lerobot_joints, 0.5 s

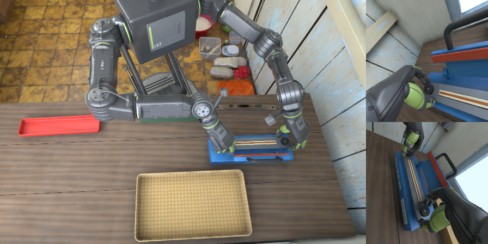R joints 98 23 -96 90 -111 63 -127, 570 -19 87, 0 0 -100, 94 35 0, 41, tips 15 19 124, 24 74 125, 6 76 126, -10 40 66, -21 39 60. L joints 77 25 -59 66 42 -82 45, 680 205 88, 1 0 -100, -97 -22 -1, 41, tips 14 -18 125, 24 -74 126, 7 -75 126, -10 -40 66, -21 -39 59. Torso joints 234. Base. Camera 723 -276 869, -35 20 -92, 48 88 1
{"right_j1.pos": 98.5, "right_j2.pos": 23.4, "right_j3.pos": -96.1, "right_j4.pos": 89.5, "right_j5.pos": -111.1, "right_j6.pos": 62.7, "right_j7.pos": -127.2, "right_grip.pos": 43, "right_thumb_x.pos": 14.7, "right_thumb_y.pos": 18.7, "right_thumb_z.pos": 124.4, "right_index_x.pos": 23.7, "right_index_y.pos": 74.4, "right_index_z.pos": 125.2, "right_middle_x.pos": 5.8, "right_middle_y.pos": 75.8, "right_middle_z.pos": 125.8, "right_ring_x.pos": -10.0, "right_ring_y.pos": 40.1, "right_ring_z.pos": 66.4, "right_little_x.pos": -21.0, "right_little_y.pos": 38.7, "right_little_z.pos": 59.9, "left_j1.pos": 77.4, "left_j2.pos": 25.3, "left_j3.pos": -58.5, "left_j4.pos": 66.3, "left_j5.pos": 41.5, "left_j6.pos": -81.6, "left_j7.pos": 44.9, "left_grip.pos": 43, "left_thumb_x.pos": 14.5, "left_thumb_y.pos": -18.5, "left_thumb_z.pos": 124.7, "left_index_x.pos": 23.5, "left_index_y.pos": -74.3, "left_index_z.pos": 125.5, "left_middle_x.pos": 7.0, "left_middle_y.pos": -74.8, "left_middle_z.pos": 125.6, "left_ring_x.pos": -10.1, "left_ring_y.pos": -40.2, "left_ring_z.pos": 66.0, "left_little_x.pos": -21.1, "left_little_y.pos": -39.1, "left_little_z.pos": 59.3, "t1.pos": 234.0, "forward.pos": 0.0, "left.pos": 0.0, "turn_left.pos": 0.0}

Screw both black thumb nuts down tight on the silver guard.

{"right_j1.pos": 95.8, "right_j2.pos": 26.3, "right_j3.pos": -93.1, "right_j4.pos": 85.9, "right_j5.pos": -98.4, "right_j6.pos": 54.7, "right_j7.pos": -158.0, "right_grip.pos": 42, "right_thumb_x.pos": 14.7, "right_thumb_y.pos": 18.9, "right_thumb_z.pos": 124.4, "right_index_x.pos": 24.2, "right_index_y.pos": 73.7, "right_index_z.pos": 125.4, "right_middle_x.pos": 6.8, "right_middle_y.pos": 73.8, "right_middle_z.pos": 124.8, "right_ring_x.pos": -10.1, "right_ring_y.pos": 40.2, "right_ring_z.pos": 66.3, "right_little_x.pos": -20.7, "right_little_y.pos": 38.6, "right_little_z.pos": 59.9, "left_j1.pos": 79.8, "left_j2.pos": 20.0, "left_j3.pos": -62.1, "left_j4.pos": 61.4, "left_j5.pos": 34.5, "left_j6.pos": -90.9, "left_j7.pos": 64.7, "left_grip.pos": 29, "left_thumb_x.pos": 17.0, "left_thumb_y.pos": -20.7, "left_thumb_z.pos": 124.2, "left_index_x.pos": 23.6, "left_index_y.pos": -74.3, "left_index_z.pos": 125.5, "left_middle_x.pos": 5.8, "left_middle_y.pos": -74.1, "left_middle_z.pos": 125.1, "left_ring_x.pos": -10.1, "left_ring_y.pos": -40.2, "left_ring_z.pos": 65.9, "left_little_x.pos": -20.8, "left_little_y.pos": -39.1, "left_little_z.pos": 59.5, "t1.pos": 234.3, "forward.pos": 0.1, "left.pos": 0.2, "turn_left.pos": 0.0}
